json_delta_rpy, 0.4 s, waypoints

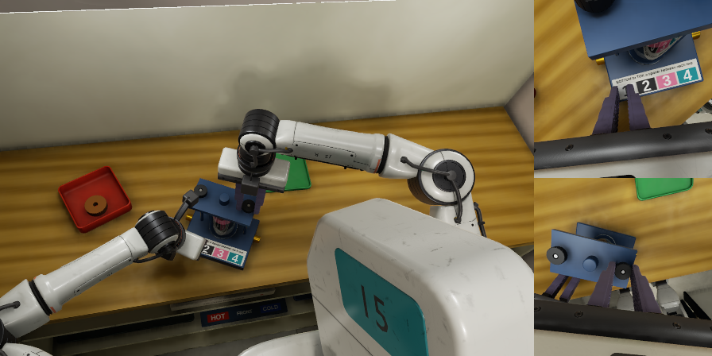R 463 54 170, 0 0 -100, -37 -93 0, 27. L 453 191 38, 29 -20 -93, -56 -83 0, 14. Camera 43 187 990, 50 -19 -85, -19 -98 11

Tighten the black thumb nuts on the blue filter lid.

{"right": {"position": {"x": 0.8, "y": 0.4, "z": 0.1}, "rotation": {"roll": 0.0, "pitch": 0.0, "yaw": -11.1}, "grip": 0.16}, "left": {"position": {"x": -0.1, "y": 0.0, "z": -6.0}, "rotation": {"roll": 0.1, "pitch": 0.3, "yaw": 0.0}}}
